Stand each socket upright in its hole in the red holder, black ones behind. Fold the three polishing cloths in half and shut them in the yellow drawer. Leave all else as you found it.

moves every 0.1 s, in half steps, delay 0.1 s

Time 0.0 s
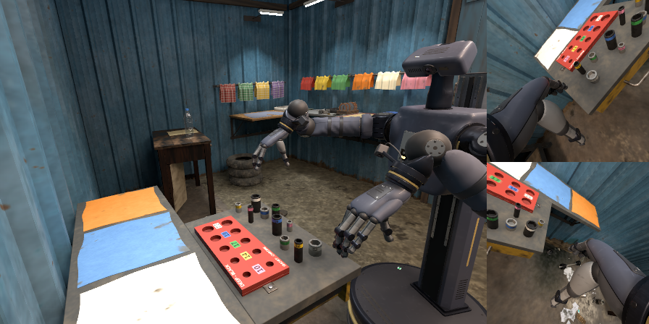C517 R523574479500600500401500483096t515488623i521606624m504606625r487607622l472604602e571553555 L560583370500600500598500517096t515512623i521394624m504394625r487393622l472396602e643580343

hold
R500496500 L500496500
R500488500e500488500 L500488500e500488500
R500476500e500476500 L500476500e500476500
R501464502e500464500 L501464502e500464500
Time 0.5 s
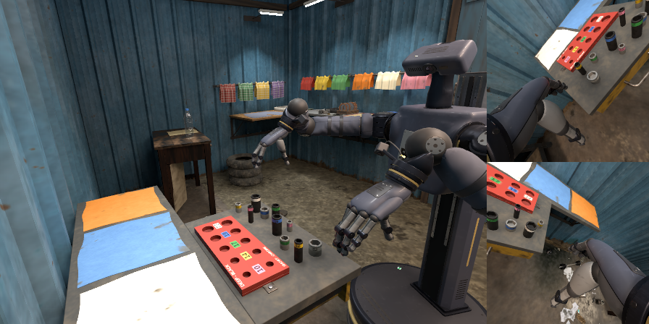C517 R523572479500600500401500483096t515488623i521606624m504606625r487607622l472604602e571552555 L560581370500600500598500517096t515512623i521394624m504394625r487393622l472396602e642580343

R503456501e500458500 L501454502e498458501
R500446500e499450498 L500446500e496452499
R500450500e499454498 L500450500e496456499
R500460500e500460500 L502460499e500462500
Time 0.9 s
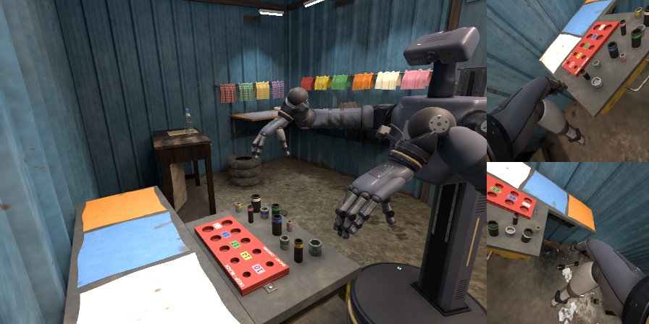C517 R523562479500600500401500483096t515488623i521606624m504606625r487607622l472604602e571543555 L560571370500600500598500517096t515512623i521394624m504394625r487393622l472396602e642571343

R500462500e500462500 L500462500e500462500
R500462500e500462500 L500462500e500462500
R500462500e500464500 L500462500e500462500
R500464500e500464500 L500464500e503462501
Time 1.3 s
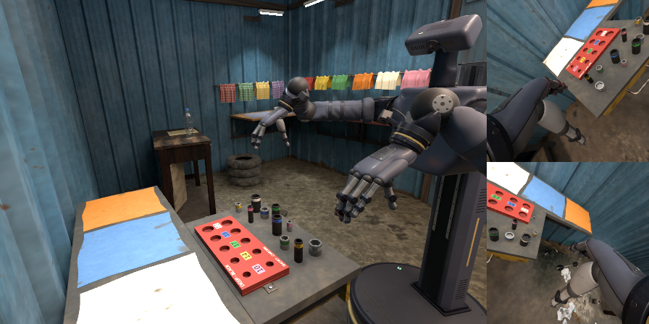C517 R523553479500600500401500483096t515488623i521606624m504606625r487607622l472604602e571535555 L560563370500600500598500517096t515512623i521394624m504394625r487393622l472396602e642562343

R500458500e500458500 L500458500e500458500
R500458500e500458500 L500458500e500458500
R501458502e500458500 L500460500e500460500
R500460500e500460500 L500460500e500460500
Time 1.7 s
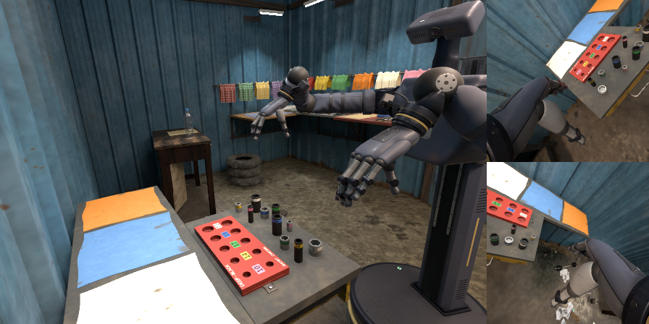C517 R523545479500600500401500483096t515488623i521606624m504606625r487607622l472604602e571526555 L560554370500600500598500517096t515512623i521394624m504394625r487393622l472396602e642554343

R500460500e500460500 L501460502e500460500
R500460500e500460500 L501460502e502460499
R500460500e500460500 L500460500e502460499
R500460500e500460500 L502460499e500460500
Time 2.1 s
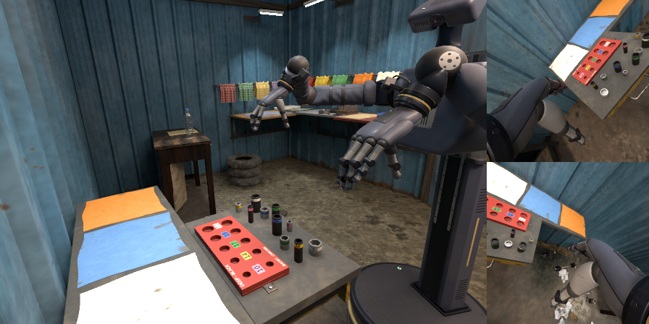C517 R523536479500600500401500483096t515488623i521606624m504606625r487607622l472604602e571518555 L560545370500600500598500517096t515512623i521394624m504394625r487393622l472396602e642545344

R502462499e500462500 L502462499e500462500
R502470499e501466502 L500468500e504466501
R500480500e501476504 L500480500e506472500
hold
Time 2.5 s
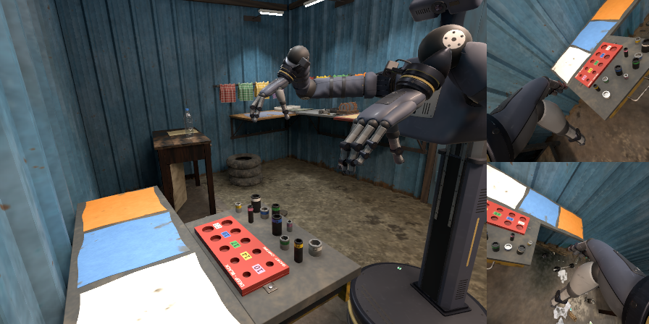C517 R523529479500600500401500483096t515488623i521606624m504606625r487607622l472604602e571509555 L560538370500600500598500517096t515512623i521394624m504394625r487393622l472396602e642537344

R501500502
hold
hold
hold
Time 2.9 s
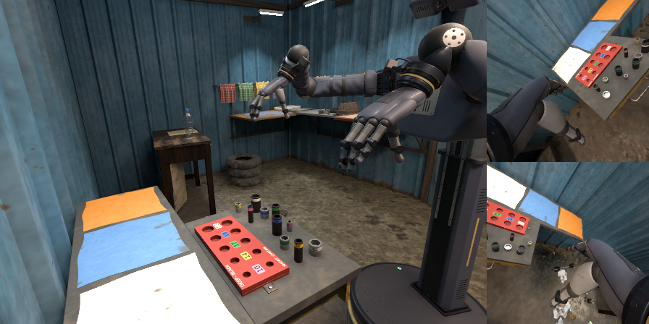C517 R523529479500600500401500483096t515488623i521606624m504606625r487607622l472604602e571508556 L560538370500600500598500517096t515512623i521394624m504394625r487393622l472396602e643535343

B502500500
B509500500
B522500500
B536500500
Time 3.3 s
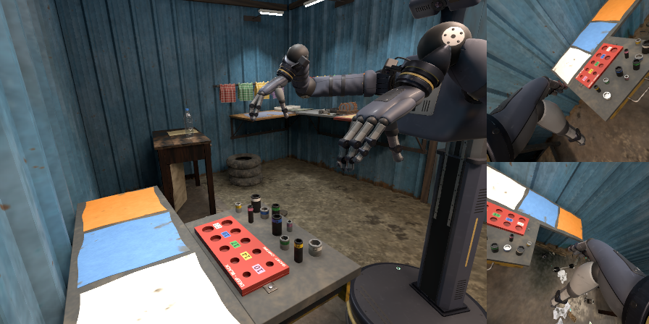C517 R522528479500600500401500483096t515488623i521606624m504606625r487607622l472604602e570508555 L559537369500600500598500517096t515512623i521394624m504394625r487393622l472396602e641535343

B548500500
B556500500
L496502499 B561500500
B562500500
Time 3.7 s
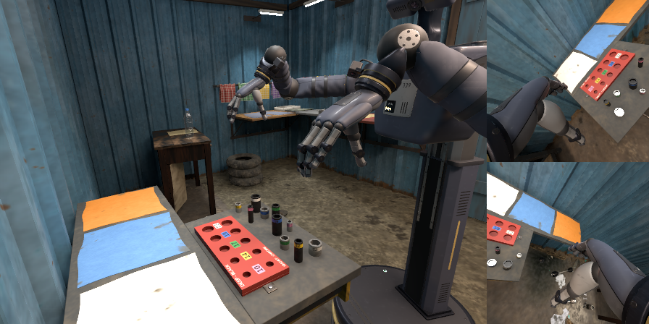C517 R500529475500600500401500483096t515488623i521606624m504606625r487607622l472604602e551508552 L537538366500600500598500517096t515512623i521394624m504394625r487393622l472396602e623535340

B559500500
B553500500
B544500500
B531500500
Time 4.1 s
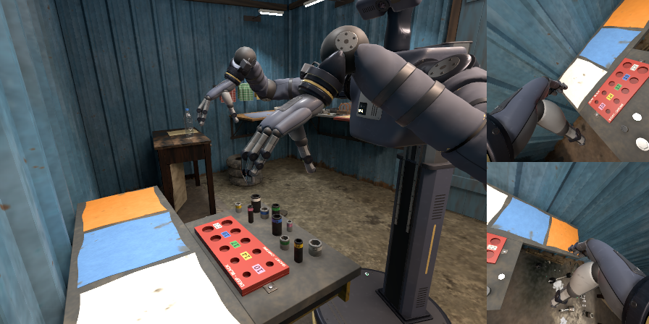C517 R476529471500600500401500483096t515488623i521606624m504606625r487607622l472604602e527508548 L513538361500600500598500517096t515512623i521394624m504394625r487393622l472396602e598535336

B517500500
B505500505
B500500517
B499500534
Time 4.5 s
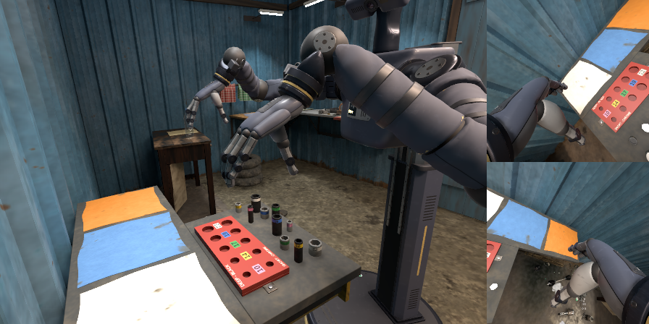C517 R470529468500600500402500482096t515488623i521606624m504606625r487607622l472604602e518508546 L508538359500600500598500518096t515512623i521394624m504394625r488393622l472396602e590535334

R500500494 L501500496 B500500550
L500504494 B500500561
L503502495 B500500567
R504498499 B500500567
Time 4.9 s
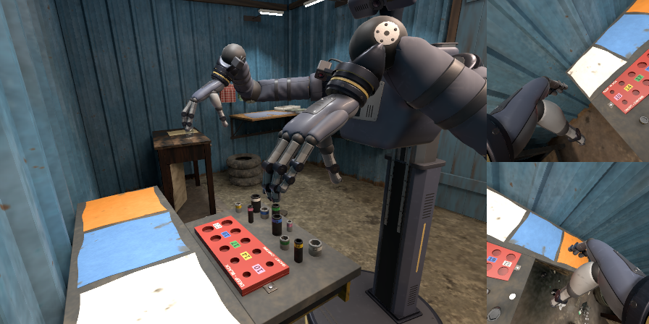C517 R471529444500600500405500467096t515488623i521606624m504606625r487607622l472604602e508508531 L525538343500600500594500533096t515512623i521394624m504394625r487393622l472396602e608535331

B500500561
B500500550
R497500503 B500500535
L497500503 B500500518
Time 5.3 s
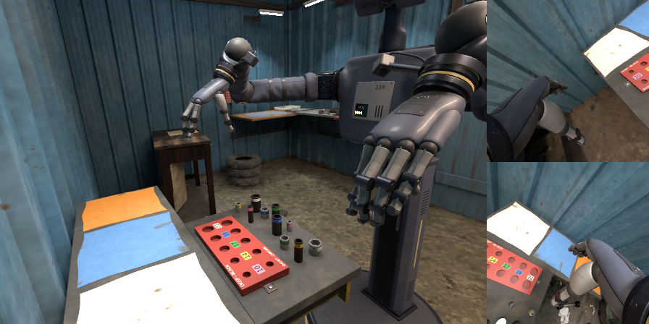C517 R477529419500600500412500452096t515488623i521606624m504606625r487607622l472604602e498508509 L548538328500600500588500548096t515512623i521394624m504394625r487393622l472396602e633535330

R497500505 L497498503
R498500507 L496498506
L497498503
R500500500 L500500500
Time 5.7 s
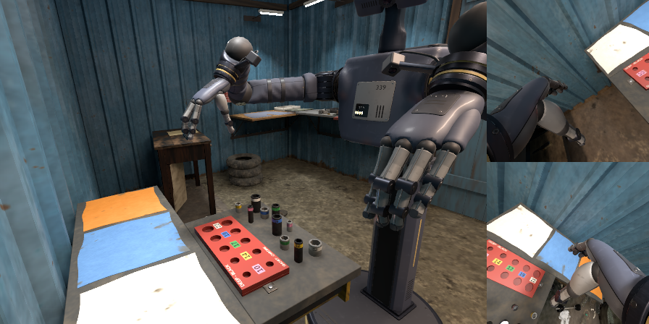C517 R478529417500600500413500450096t515488623i521606624m504606625r487607622l472604602e497508505 L550538327500600500587500550096t515512623i521394624m504394625r487393622l472396602e637535331

hold
hold
hold
hold
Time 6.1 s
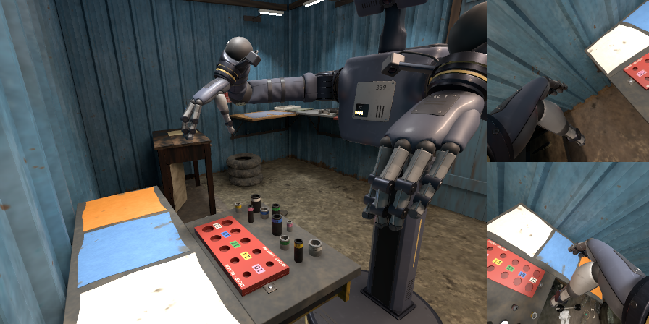C517 R478529417500600500413500450096t515488623i521606624m504606625r487607622l472604602e497508506 L550538327500600500587500550096t515512623i521394624m504394625r487393622l472396602e636535331

hold
R504502499499500498500
R508506497498498494500
R511510496496496489500
R516512497493496485500
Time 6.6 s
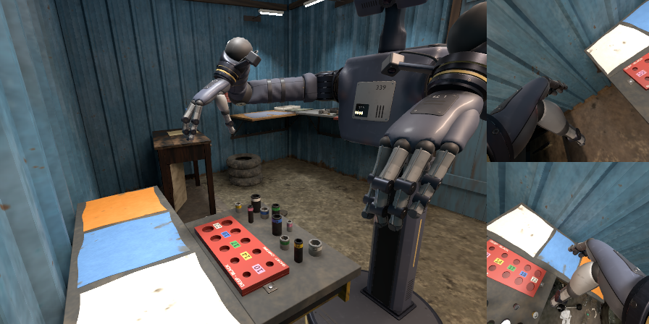C517 R479529417502600499413501450096t515488623i521606624m504606625r487607622l472604602e497509506 L550538327500600500587500550096t515512623i521394624m504394625r487393622l472396602e636535331

R520512496492496484500e501508508
R525514494491496480500e501506515
R532516494489496474500e501508515
R537516492488496470500e501516516
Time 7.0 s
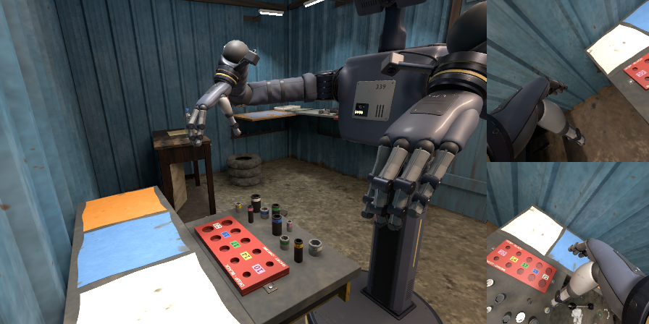C517 R483532416514599494416509447096t515488623i521606624m504606625r487607622l472604602e497510508 L550538327500600500587500550096t515512623i521394624m504394625r487393622l472396602e637535331

R539512491487496467500e501514516
R544510492485496463500e502514518
R548506492482496460500e503520516
R551498494480496454500e504522518
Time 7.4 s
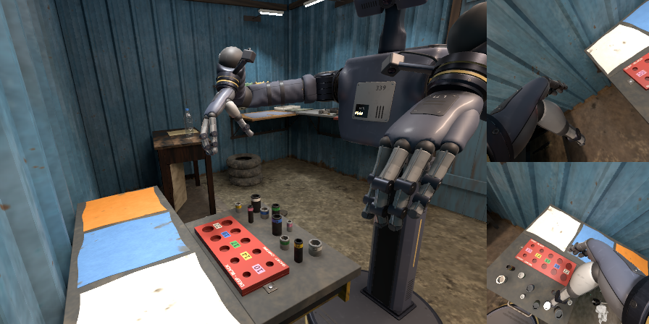C517 R493535413538592486421524443096t515488623i521606624m504606625r487607622l472604602e497513511 L550538327500600500587500550096t515512623i521394624m504394625r487393622l472396602e636536331

R551492494479498450500e505520526
R549484494478502448500e505522521
R547472495477504444500e506524525
R543462496474504441500e508522529
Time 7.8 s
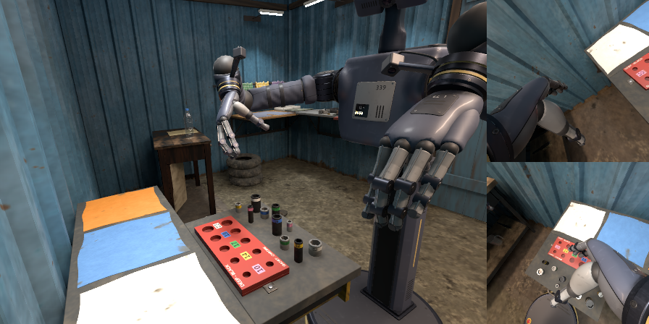C517 R505532411567570474433540437096t515488623i521606624m504606625r487607622l472604602e498518515 L550538327500600500587500550096t515512623i521394624m504394625r487393622l472396602e636535331

R536454501475506437500e509526527
R527444504476510434500e510524530
R513436506475512432500e510522530
R499428509474514429500e512524530
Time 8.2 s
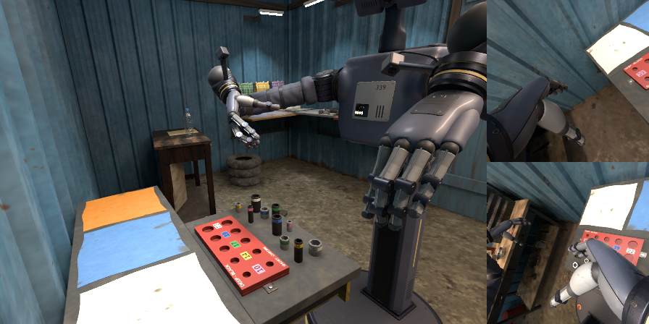C517 R513521411588528461452554431096t515488623i521606624m504606625r487607622l472604602e500523521 L550538327500600500587500550096t515512623i521394624m504394625r487393622l472396602e636535331

R483426512475516426500e513522532
R466424518476518424500e515522531
R449426524478518421500e516520535
R432432529479520418500e516516535
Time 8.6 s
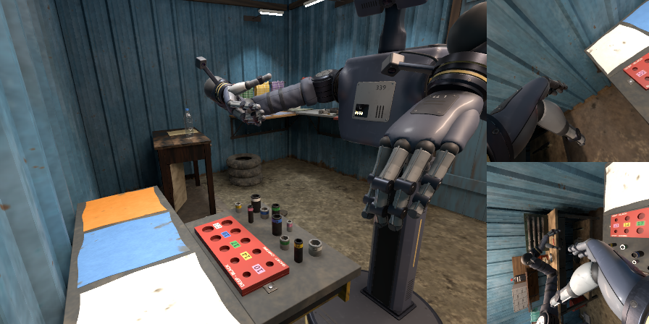C517 R510503413582473450475561425096t515488623i521606624m504606625r487607622l472604602e503527528 L550538327500600500587500550096t515512623i521394624m504394625r487393622l472396602e636535331

R415442535481522418500e518518536
R402452541483522417500e520520535
R391466547484522415500e520518535
R384484552485522412500e520514535
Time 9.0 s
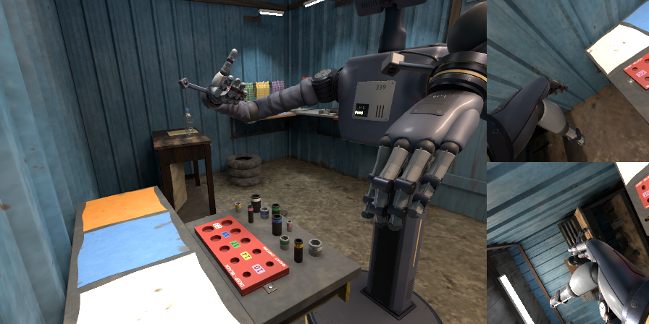C517 R492488420543426448499558418096t515488623i521606624m504606625r487607622l472604602e506531535 L550538327500600500587500550096t515512623i521394624m504394625r487393622l472396602e636535331

R381502555486522414500e520512535
R381520559488520413500e522510535
R384538562490518413500e522508535
R391552564490518413500e522506533
